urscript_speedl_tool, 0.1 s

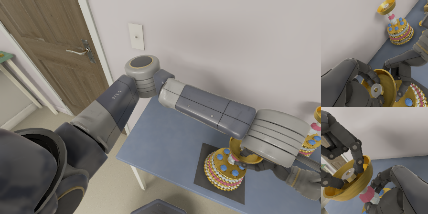R 262 482 184, -91 40 10, 11 0 99, 22, tips 18 28 124, 24 63 125, 6 67 125, -10 43 56, -22 42 51. L 255 400 181, 0 100 0, -66 0 -75, 26, tips 15 -26 125, 24 -66 125, 6 -67 125, -10 -40 66, -21 -39 60. Base. Camera 627, 0 76 65, 100 0 0

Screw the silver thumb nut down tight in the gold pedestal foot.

speedl(in_tool([0.000, 0.000, 0.000, 0.00, 0.00, 0.00]), a=5) # right
rq_move(236) # right
set_thumb([0.000, 0.000, 0.000]) # right
set_index([0.000, 0.000, 0.000]) # right
set_middle([0.000, 0.000, 0.000]) # right
set_ring([0.000, 0.000, 0.000]) # right
set_little([0.000, 0.000, 0.000]) # right
speedl(in_tool([0.001, 0.003, 0.002, -0.02, 0.01, 1.51]), a=5) # left
rq_move(226) # left
set_thumb([0.002, -0.048, -0.012]) # left
set_index([0.000, 0.000, 0.000]) # left
set_middle([0.000, 0.000, 0.000]) # left
set_ring([0.000, 0.000, 0.000]) # left
set_little([0.000, 0.000, 0.000]) # left
set_base([0.000, 0.000, 0.00])
